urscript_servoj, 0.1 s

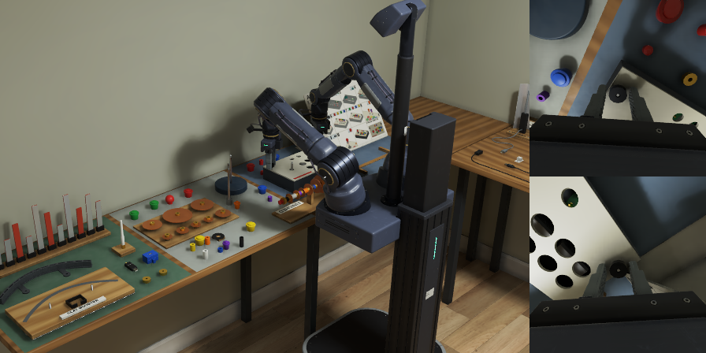R joints -19 55 -38 80 13 51 109, 560 -236 80, 0 0 -100, 85 -52 0, 35. L joints -4 63 24 72 -46 64 -110, 561 39 78, -1 0 -100, 43 -90 0, 35. Torso joints 540. Base. Camera -1454 1953 1372, 66 -61 -44, -68 -73 0
servoj([-0.3334, 0.9643, -0.6613, 1.3938, 0.2340, 0.8833, 1.8961]) # right
rq_move(174) # right
servoj([-0.0665, 1.0988, 0.4244, 1.2602, -0.8088, 1.1093, -1.9232]) # left
rq_move(175) # left
set_torso([0.540])
set_base([0.000, 0.000, 0.0000])

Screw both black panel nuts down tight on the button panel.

servoj([-0.2795, 0.9339, -0.5597, 1.3906, 0.1172, 0.8757, 1.5338]) # right
servoj([-0.1191, 1.0800, 0.3334, 1.2654, -0.7326, 1.0703, -1.4925]) # left
set_base([0.000, 0.000, 0.0001])
